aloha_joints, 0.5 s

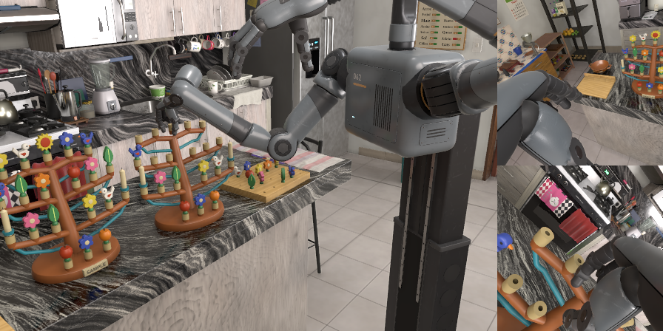R joints 35 9 25 91 -39 -94 29, 561 -511 335, -7 -17 -98, 46 -88 12, 16, tips 17 24 123, 25 69 125, 6 44 75, -13 40 67. L joints 78 100 -40 106 119 -73 27, 531 278 641, -3 -34 -94, -96 26 -7, 96, tips 17 13 122, 29 -106 123, 6 -107 125, -18 -107 121. Torso joints 886. Base. Camera 836 969 743, -33 -88 -35, -93 36 -3
[1.364, 1.744, -0.696, 1.851, 2.082, -1.281, 0.470, 1.00, 0.017, 0.013, 0.122, 0.029, -0.106, 0.123, 0.006, -0.107, 0.125, -0.018, -0.107, 0.121, 0.607, 0.154, 0.441, 1.588, -0.684, -1.640, 0.501, 0.16, 0.017, 0.024, 0.123, 0.025, 0.069, 0.125, 0.006, 0.044, 0.075, -0.013, 0.040, 0.067, 0.886, 0.000, 0.000, 0.000]

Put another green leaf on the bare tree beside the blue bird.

[1.366, 1.742, -0.695, 1.848, 2.081, -1.284, 0.470, 1.00, 0.017, 0.013, 0.122, 0.029, -0.106, 0.123, 0.006, -0.107, 0.125, -0.018, -0.107, 0.121, 0.289, 0.239, 0.473, 1.997, -0.244, -1.642, 0.159, 0.17, 0.017, 0.024, 0.123, 0.026, 0.069, 0.125, 0.006, 0.044, 0.075, -0.013, 0.040, 0.066, 0.884, 0.000, 0.000, 0.000]
